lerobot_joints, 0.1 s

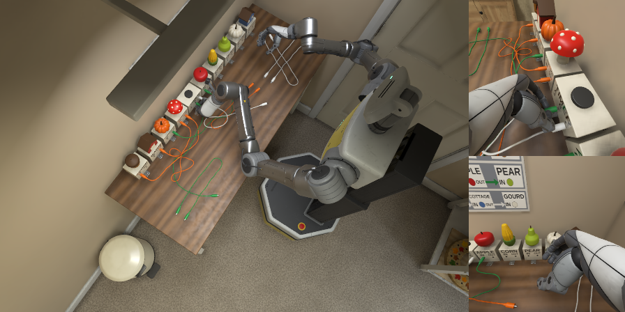R joints 14 47 -16 129 33 -73 76, 598 -272 173, 19 51 -84, 94 -34 0, 40, tips 14 23 134, 25 79 135, 6 79 135, -11 80 131. L joints 38 5 -37 78 -4 -100 149, 721 87 33, 53 -27 -81, 5 -94 34, 0, tips 18 -41 122, 20 -62 123, 7 -49 68, -11 -46 60. Torso joints 766. Base. Camera 274 631 1513, 11 -27 -96, -84 -54 6
{"right_j1.pos": 14.4, "right_j2.pos": 47.4, "right_j3.pos": -16.3, "right_j4.pos": 129.2, "right_j5.pos": 33.5, "right_j6.pos": -73.3, "right_j7.pos": 76.4, "right_grip.pos": 38, "right_thumb_x.pos": 14.0, "right_thumb_y.pos": 22.9, "right_thumb_z.pos": 134.2, "right_index_x.pos": 24.7, "right_index_y.pos": 78.6, "right_index_z.pos": 135.2, "right_middle_x.pos": 6.5, "right_middle_y.pos": 78.9, "right_middle_z.pos": 135.2, "right_ring_x.pos": -11.3, "right_ring_y.pos": 79.6, "right_ring_z.pos": 131.4, "left_j1.pos": 38.3, "left_j2.pos": 5.2, "left_j3.pos": -36.9, "left_j4.pos": 78.2, "left_j5.pos": -4.2, "left_j6.pos": -100.2, "left_j7.pos": 148.6, "left_grip.pos": 0, "left_thumb_x.pos": 18.1, "left_thumb_y.pos": -41.1, "left_thumb_z.pos": 121.7, "left_index_x.pos": 19.7, "left_index_y.pos": -62.4, "left_index_z.pos": 123.4, "left_middle_x.pos": 7.0, "left_middle_y.pos": -48.5, "left_middle_z.pos": 67.7, "left_ring_x.pos": -10.8, "left_ring_y.pos": -46.5, "left_ring_z.pos": 60.3, "t1.pos": 766.2, "forward.pos": 0.0, "left.pos": 0.0, "turn_left.pos": 0.0}

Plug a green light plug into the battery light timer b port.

{"right_j1.pos": 14.5, "right_j2.pos": 47.4, "right_j3.pos": -16.4, "right_j4.pos": 129.0, "right_j5.pos": 33.5, "right_j6.pos": -73.3, "right_j7.pos": 76.4, "right_grip.pos": 38, "right_thumb_x.pos": 13.9, "right_thumb_y.pos": 23.2, "right_thumb_z.pos": 134.2, "right_index_x.pos": 24.7, "right_index_y.pos": 78.7, "right_index_z.pos": 135.2, "right_middle_x.pos": 6.5, "right_middle_y.pos": 79.2, "right_middle_z.pos": 135.2, "right_ring_x.pos": -11.3, "right_ring_y.pos": 79.5, "right_ring_z.pos": 131.4, "left_j1.pos": 38.9, "left_j2.pos": 5.1, "left_j3.pos": -36.7, "left_j4.pos": 77.2, "left_j5.pos": -4.0, "left_j6.pos": -99.6, "left_j7.pos": 148.5, "left_grip.pos": 0, "left_thumb_x.pos": 20.6, "left_thumb_y.pos": -60.9, "left_thumb_z.pos": 112.2, "left_index_x.pos": 22.6, "left_index_y.pos": -43.3, "left_index_z.pos": 112.8, "left_middle_x.pos": 7.0, "left_middle_y.pos": -48.4, "left_middle_z.pos": 67.2, "left_ring_x.pos": -10.8, "left_ring_y.pos": -46.4, "left_ring_z.pos": 60.5, "t1.pos": 766.2, "forward.pos": 0.1, "left.pos": 0.0, "turn_left.pos": 0.0}
